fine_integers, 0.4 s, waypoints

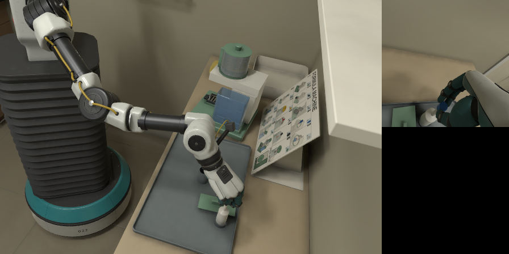R 479 -729 903, 15 8 -99, 48 -88 0, 11, tips 15 33 124, 24 58 125, 7 59 125, -9 41 58, -21 40 52. Base. Camera 158 -1181 1633, 27 69 -67, 96 -27 11
47898,-72939,90316,-29945,-7590,-2594,1053,1533,3309,12392,2351,5808,12509,658,5915,12494,-949,4053,5782,-2127,4000,5235,0,0,0

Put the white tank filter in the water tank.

49312,-69656,94759,-29837,-7975,-2603,0,1633,4409,12092,2255,5333,12341,558,5315,12294,-1049,4153,5682,-2146,4154,5085,-19,0,0
